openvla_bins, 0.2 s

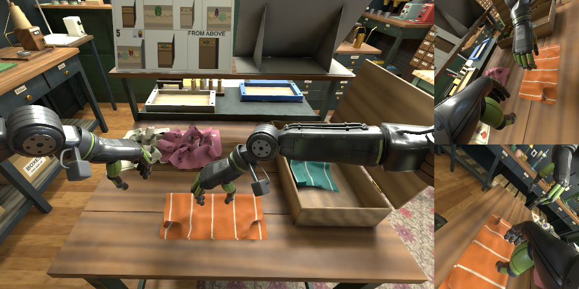R -7 151 542, -1 76 65, -100 -2 0, 53, tips 15 13 124, 21 81 125, 4 81 125, -12 81 122, -27 82 109. L -203 86 493, -2 75 66, -71 45 -54, 36, tips 15 -21 125, 21 -72 125, 4 -72 125, -13 -73 122, -27 -75 109. Base. Head 0 40. Camera 541, 1 -76 -65

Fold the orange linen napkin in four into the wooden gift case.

128 139 135 128 128 125 144 128 128 128 128 128 128 128 128 128 128 128 128 127 130 128 128 128 128 128 128 128 96 128 128 128 128 128 128 128 128 128 128 128 128 128 128 128 128 128 128 128 128
